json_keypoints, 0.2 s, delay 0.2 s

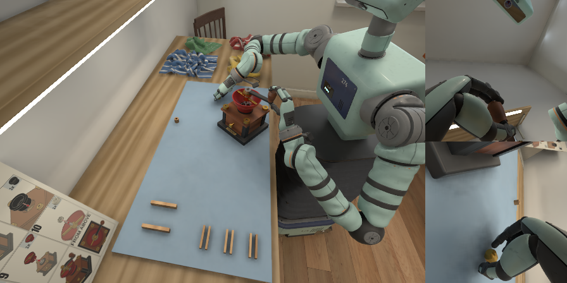R 495 -196 25, 27 -40 -88, 81 58 -1, 18, tips 13 18 105, 13 60 106, 5 37 62. L 361 48 202, 30 -95 -8, -7 6 -100, 34, tips 13 -13 105, 20 -58 105, 5 -63 106. Camera 598 555 594, -6 -65 -76, -100 9 0
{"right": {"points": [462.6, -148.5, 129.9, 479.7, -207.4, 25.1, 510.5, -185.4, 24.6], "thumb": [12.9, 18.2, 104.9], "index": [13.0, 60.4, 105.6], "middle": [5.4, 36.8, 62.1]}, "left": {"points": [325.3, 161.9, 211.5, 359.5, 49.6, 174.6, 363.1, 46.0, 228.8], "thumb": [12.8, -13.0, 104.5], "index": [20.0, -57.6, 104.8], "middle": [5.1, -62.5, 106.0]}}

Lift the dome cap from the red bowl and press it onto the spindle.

{"right": {"points": [459.4, -144.3, 127.2, 479.7, -207.4, 25.4, 510.8, -185.3, 25.0], "thumb": [12.8, 18.3, 104.9], "index": [13.0, 61.1, 105.6], "middle": [5.4, 37.0, 62.2]}, "left": {"points": [325.0, 161.6, 211.7, 359.8, 48.9, 182.2, 362.4, 46.3, 221.6], "thumb": [13.2, -26.0, 102.4], "index": [19.6, -52.8, 103.5], "middle": [5.1, -56.2, 104.8]}}
